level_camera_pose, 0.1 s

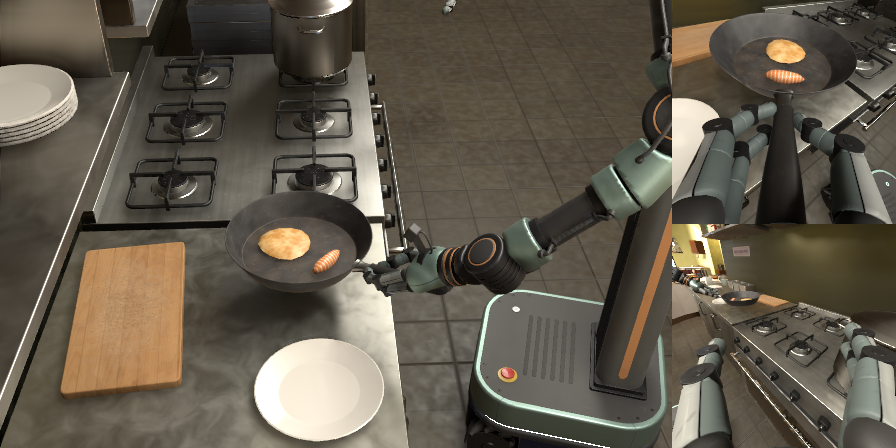R 199 734 1808, -68 13 -72, -74 -10 67, 126, tips 0 -75 146, 12 74 147, -12 74 147. L 61 869 972, -69 51 51, 57 -5 82, 8, tips 0 16 145, 12 -16 146, -12 -2 144. Camera 974, -1 62 79, 100 1 0
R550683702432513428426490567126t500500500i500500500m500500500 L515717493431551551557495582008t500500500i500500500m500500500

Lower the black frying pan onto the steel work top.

R550689702432513428426490567126 L515722493429547553558495582000t500475487i500524489m500508496
